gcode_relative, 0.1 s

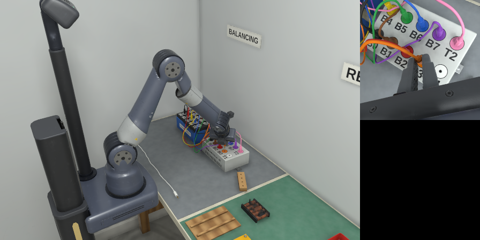R 559 13 127, 41 38 -83, 68 -73 0, 10. Base. Camera -210 -995 966, 41 77 -49, 87 -49 -4

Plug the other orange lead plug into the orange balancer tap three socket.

G91 G1 X0.3 Y0.6 Z-5.3 A0.2 B-0.3 C0.0 S0.0
